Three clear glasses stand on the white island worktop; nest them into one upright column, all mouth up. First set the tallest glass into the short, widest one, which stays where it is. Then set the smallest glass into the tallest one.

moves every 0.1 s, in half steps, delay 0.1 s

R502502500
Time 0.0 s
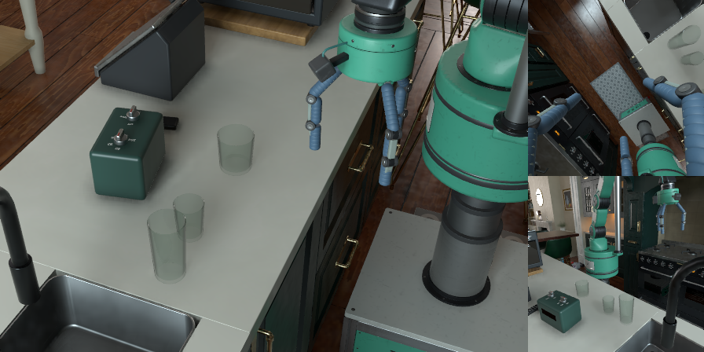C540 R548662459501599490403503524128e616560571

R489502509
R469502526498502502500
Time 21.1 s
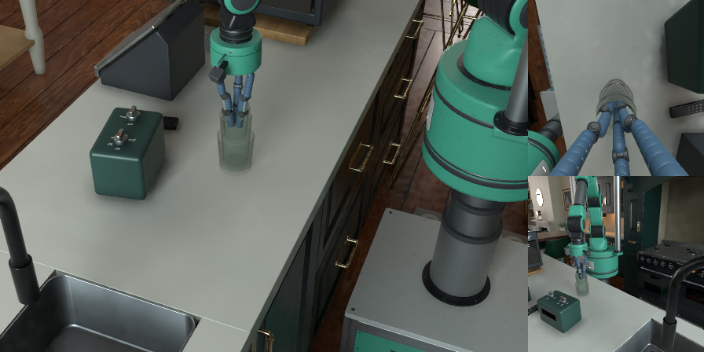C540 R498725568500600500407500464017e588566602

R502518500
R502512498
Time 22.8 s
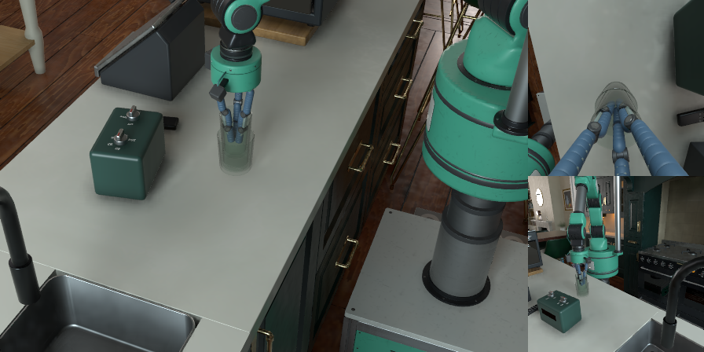C540 R498735568500600500407500464017e584570601

R504512500
R502500500
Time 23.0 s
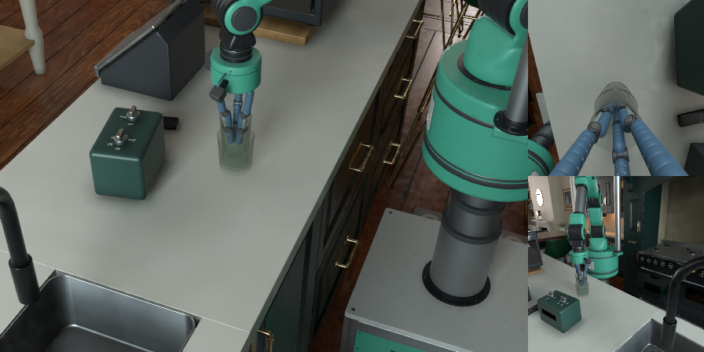C540 R498736568500600500407499464017e583570601

hold
hold
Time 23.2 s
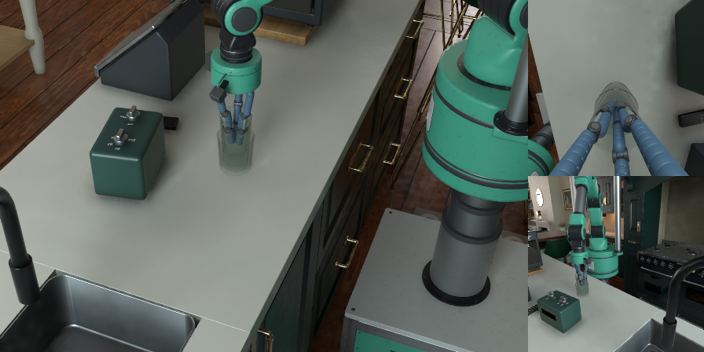C540 R498736568500600500407500464017e583570601

hold
hold
hold
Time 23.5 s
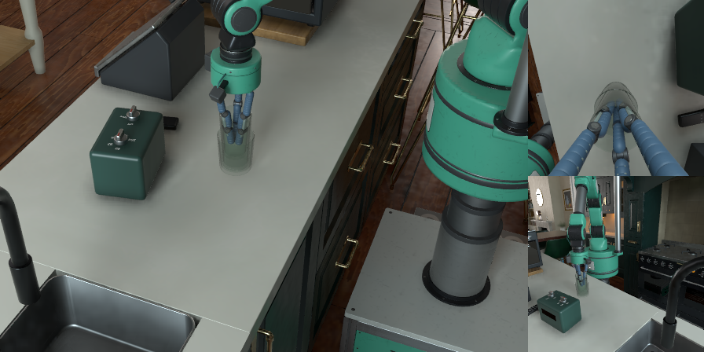C540 R498736568500600500407500464017e583570600

R502498500500500500490
R504498500500500500490
R504498500500500500490
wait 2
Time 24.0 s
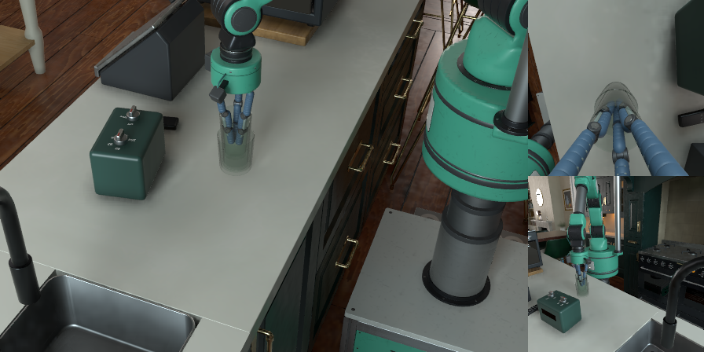C540 R498736568500600500407500464017e583570600

hold
R502498500500500500497
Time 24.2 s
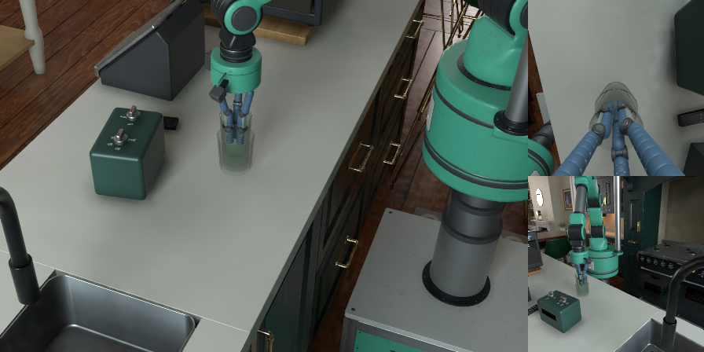C540 R498735568500600500407500464010e583570601

R502480500
R502456500
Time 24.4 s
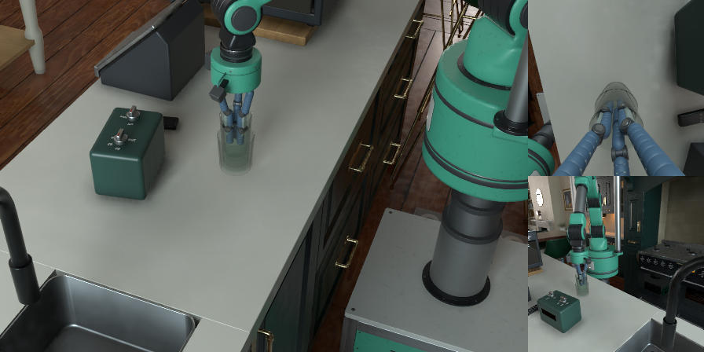C540 R498735568500600500407500464010e583570601

R502426500
R504408500500502500540
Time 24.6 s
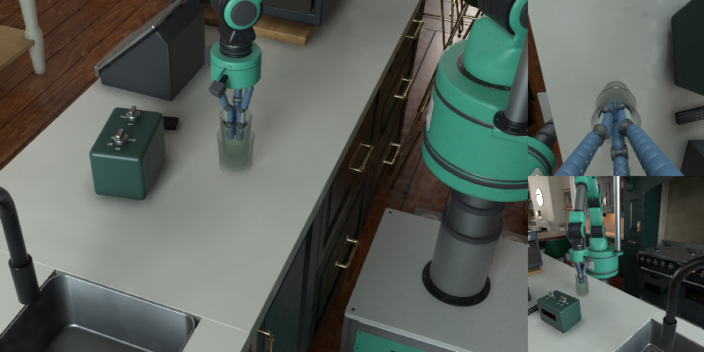C540 R498731568500600500407500464004e586568601

R508400501500502502540
R515406504497500508540
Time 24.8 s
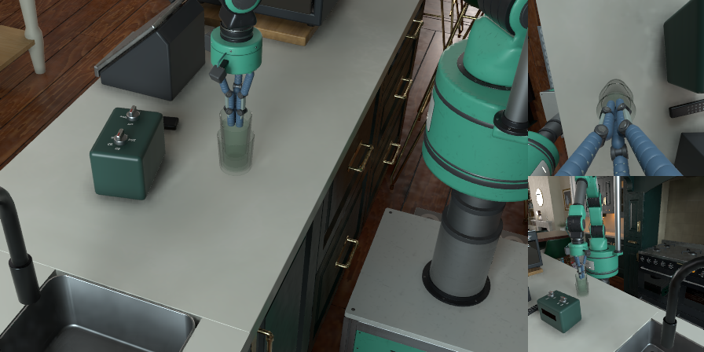C540 R498722568499600499407499464004e591564603

R521430506494500519540
R523456507489500527540
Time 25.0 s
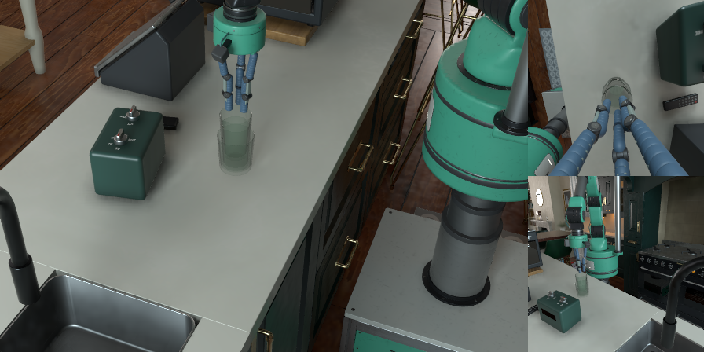C540 R499712569497600499407497464032e598560606

R525474507488500532540
R525482507488500534540
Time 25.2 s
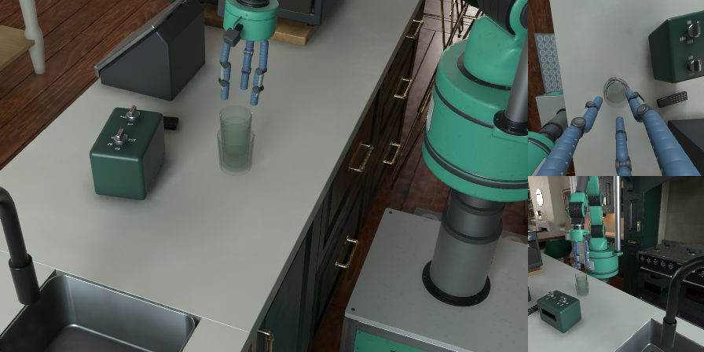C540 R502707569487599495407486465062e607556610

R525484507488500534540
R527488507488500534526
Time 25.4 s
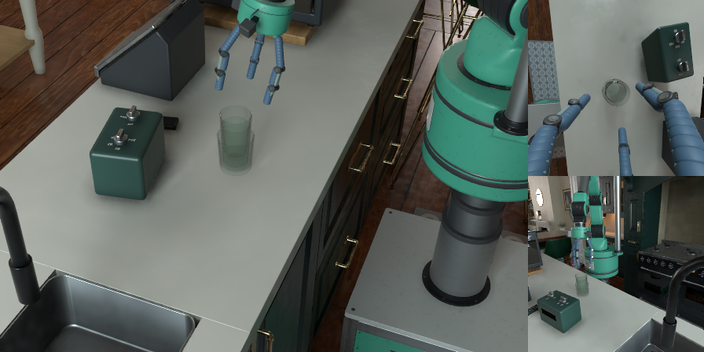C540 R503705570479597492409477465100e616553613

R527490509486500534500
R529490509486500534500
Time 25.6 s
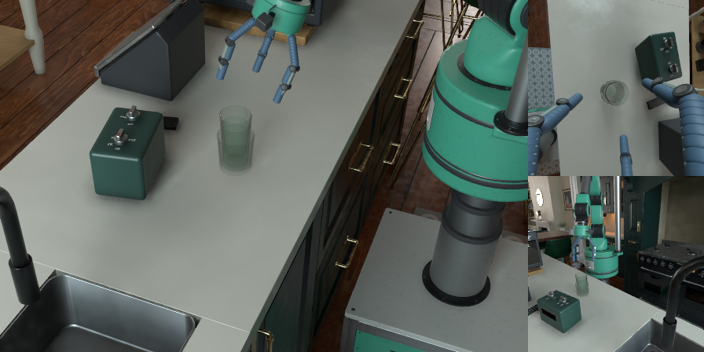C540 R506704571467594488412465467124e624551616

R529488509488500536500
R529488507488498534500e549500518
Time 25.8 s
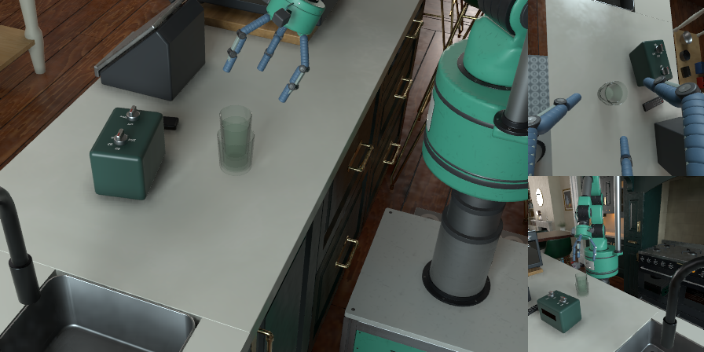C540 R509702572453587482419450470128e632550619

R531488506488500534500e542502517
R531488506488500532500
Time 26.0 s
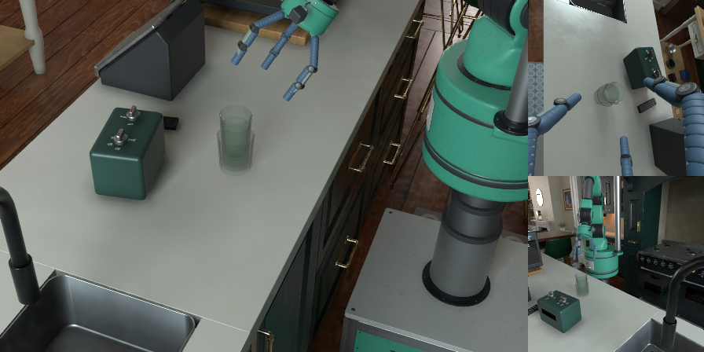C540 R512701573443579478426439471128e638551622

R535490506491500527500
R537488504492500519500
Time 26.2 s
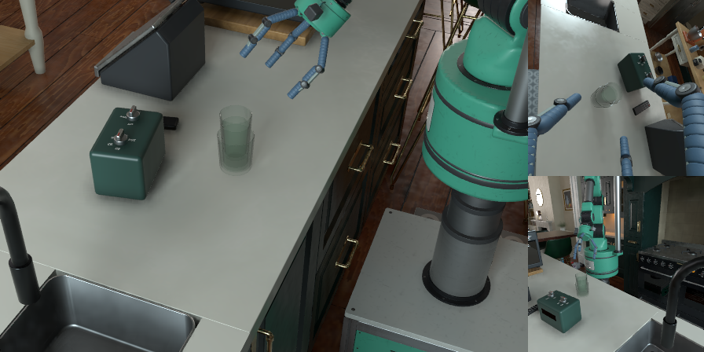C540 R514699575435571475433430474128e643551624

R527494505
R512498501498500504500
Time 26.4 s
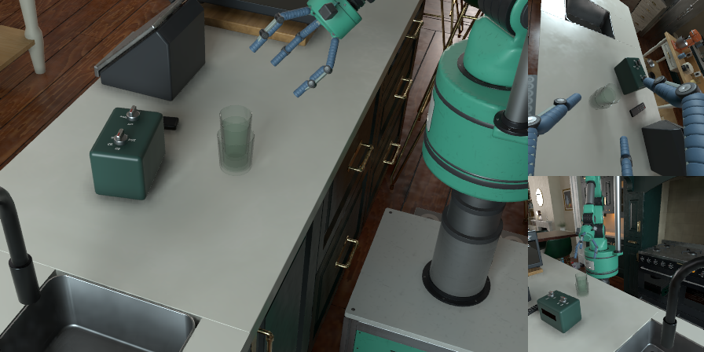C540 R518698575430565473439424476128e648551626

hold
hold
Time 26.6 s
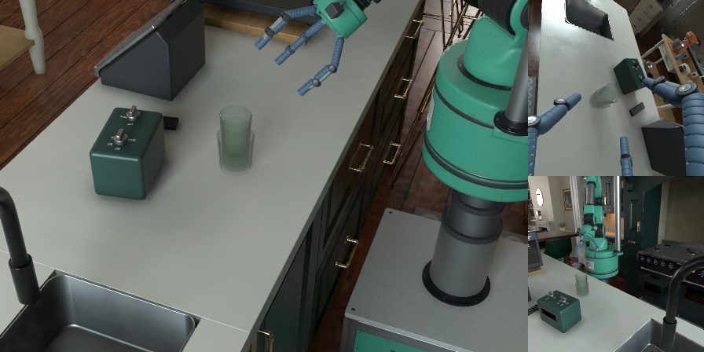C540 R519697576428564472440423477128e649551626

hold
hold
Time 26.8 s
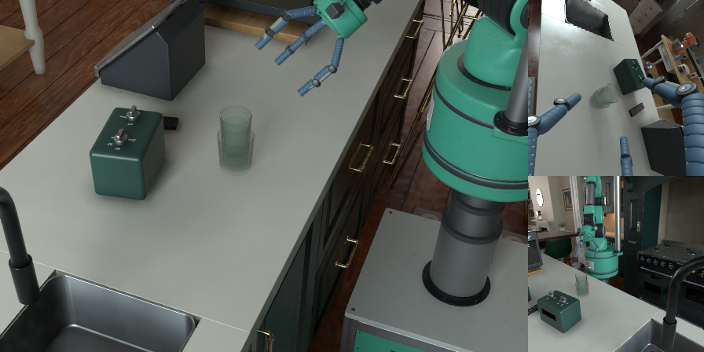C540 R519698576428564472440423477128e649552626

hold
R502502496
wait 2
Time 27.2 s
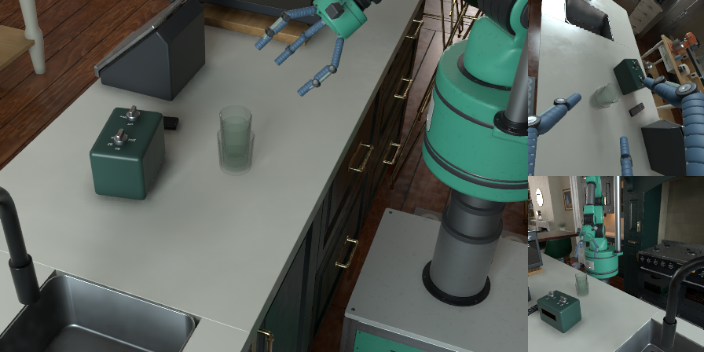C540 R519698576428564472440423477128e649552626

hold
hold
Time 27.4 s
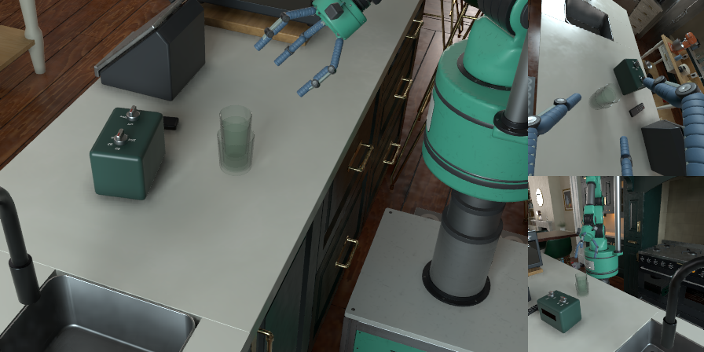C540 R519698576428564472440423477128e649552626

hold
hold
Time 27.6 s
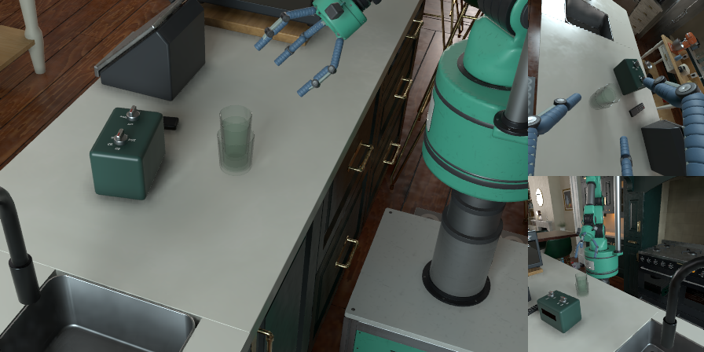C540 R519698576428564472440423477128e649552626

hold
hold
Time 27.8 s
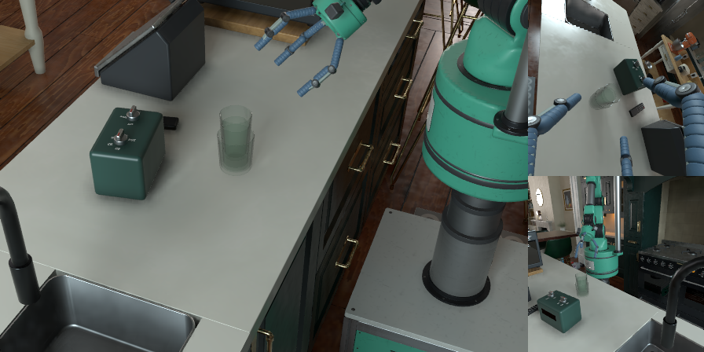C540 R519698576428564472440423477128e649552626

hold
hold
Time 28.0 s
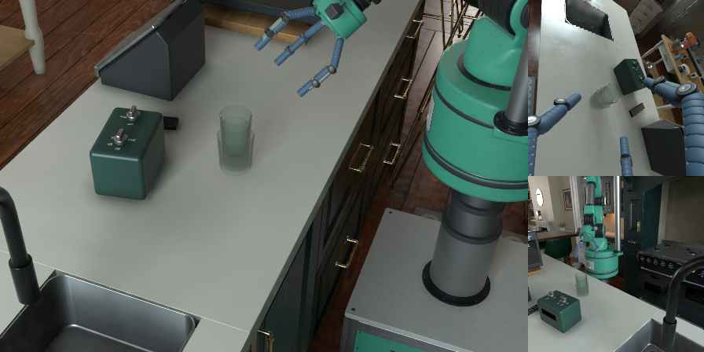C540 R519698576428564472440423477128e649552626

done
